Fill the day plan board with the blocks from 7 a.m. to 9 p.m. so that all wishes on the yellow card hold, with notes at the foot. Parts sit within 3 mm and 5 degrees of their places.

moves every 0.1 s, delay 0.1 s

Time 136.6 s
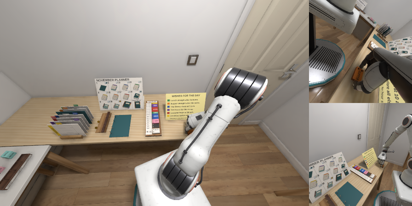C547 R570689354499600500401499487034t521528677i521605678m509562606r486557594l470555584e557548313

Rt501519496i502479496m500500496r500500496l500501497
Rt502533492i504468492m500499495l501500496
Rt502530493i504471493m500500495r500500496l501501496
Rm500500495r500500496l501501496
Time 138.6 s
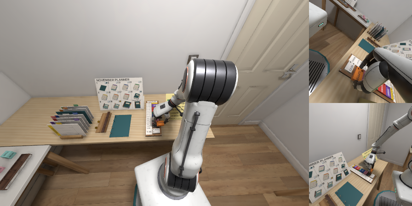C547 R503676367501600499400501494034t521528676i521603678m509564589r486561580l469559573e526537305

R484514502t501513498i502489498
R493510501i501488498
Rt501514498
Ri501487498
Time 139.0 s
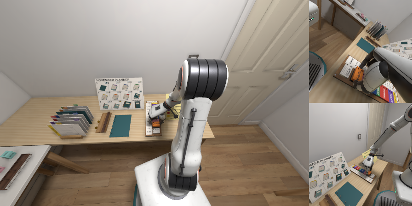C547 R499680368500600499400500495033t521529676i521603678m509564589r486561580l469559573e526538309

hold
R500500499501500501500t501512498i502488498
R499501499501500502500t501511498
R500502499t501510498i502489498
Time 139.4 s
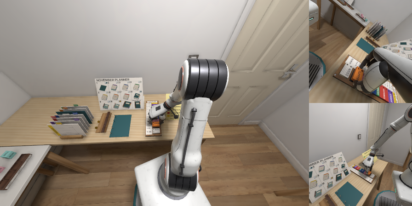C547 R499681368498600500400498495033t521529676i521603678m509564589r486561580l469559573e526538309

R500503499
R500504499i501489498
R500503500500500499500t501514498i501487498
R499502501501500498500t501516497i501485497
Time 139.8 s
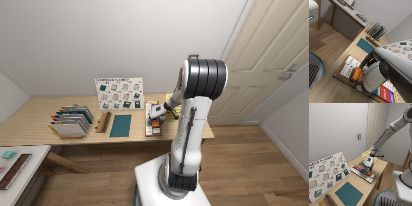C547 R499682368498600500400498495033t521529676i522603678m509564589r486561580l469559573e526539310

R499503501501500497500
R499504500500499497500t501515498
R499504499t501514498i502486498
R500503500
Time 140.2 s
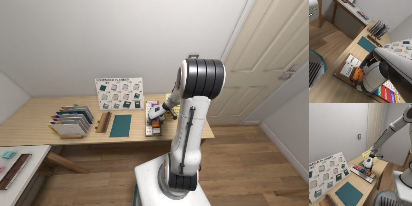C547 R498684368502600500400502494033t521529676i521602678m509564589r486561580l469559573e525539311

R500503500
R501503500500500502500t501512498i501489498
R501502499500500503500t501511498i501490498
R501501499500500503500t501510499i501491499
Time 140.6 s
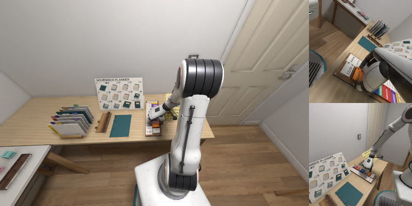C547 R498685368500600500400500494033t522528676i522603678m509564589r486561580l469559573e526540312

R501500499500500502500
hold
Rt500509499i500492499
Rt500507499i500493499
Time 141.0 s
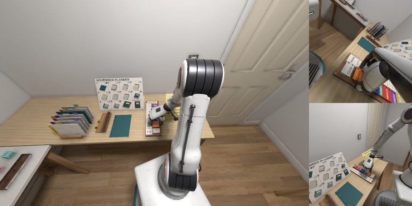C547 R499686368498600500400498494034t522528677i521603678m509564589r486561580l469559573e526540313

Rt500506499i500495499
Rt500504499i501496499m500500502r500500501l501500501
Ri501497499m500499503r500499502l501499502
Rt500505499i501495499m500499504r500499503l501499503
Rt500509499i501492499
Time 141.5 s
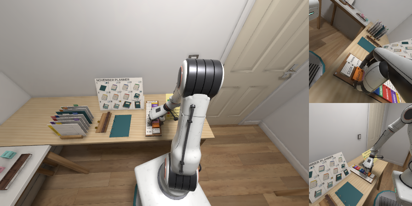C547 R499686368498600500400498494034t522528676i521603678m509563591r486560581l469559574e526540313

Rt501515498i502486498m500500501r499500500l501500500
Rt501519497i502483497m500501498r499501498l500501499
Rt501517497m500501497r500501497l500501498
Rt500508499i500492499m500500499r500500499l500500499
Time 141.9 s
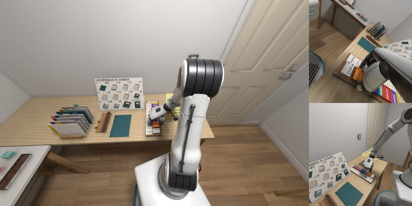C547 R499686368498600500400498494033t522529676i522603678m509564592r485560582l469559574e526540313

R500499500499500500500t500499500i500501500m500499502r500499502l501499501
R501499500498500500500t500499500i500501500
Rt500498500i500502500r500500501
R500493499t500498500i500502500
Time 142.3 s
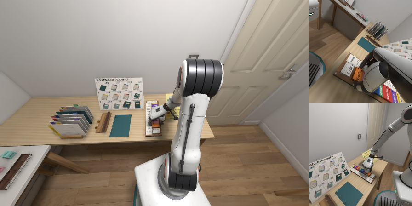C547 R499685368498600498400498494035t521527677i521605678m509563593r486559583l469558575e526540314

R500482498501500500500t500497500i500502500
R501469496502500500500t500492500i500508500m500499505r500499503l500499502
R502459492t500492500i500509500m500499508r500498507
R502455490m500500508l501497505
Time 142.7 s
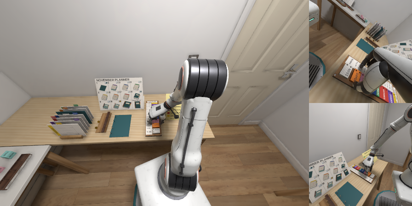C547 R499676367498600500400498494043t521522677i521610678m509562596r486559585l469557576e525536302

R503457488m500500506r500499506l501497505
R503464487m500500504l501498504
R503472488i500501500m500500503r500500503l501500503
R502482492499500500500r500500502
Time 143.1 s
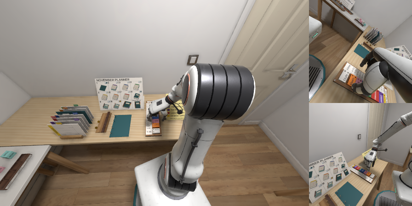C547 R500659362498600501400498495049t521518677i521615678m509562604r486557592l470554582e524532286

Rl500501502
hold
Rl500501502
hold
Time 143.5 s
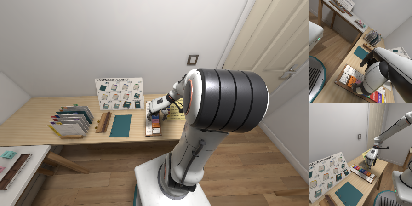C547 R500656361498600501400498495050t521517677i521616678m509562605r486557594l470555584e524532285

hold
hold
hold
hold
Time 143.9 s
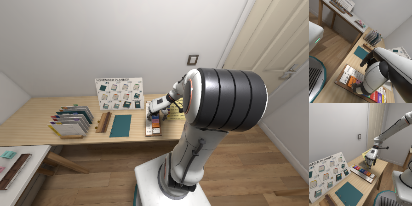C547 R500656361498600500400498495050t521517677i521616678m509562605r486557594l470556585e524532285

hold
hold
hold
hold
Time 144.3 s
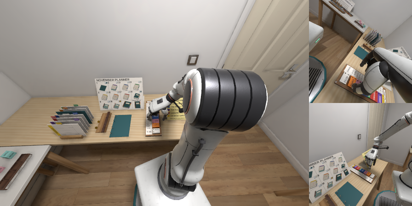C547 R500656361498600500400498495050t521517677i521616678m509562605r486557594l470556585e524532285

done
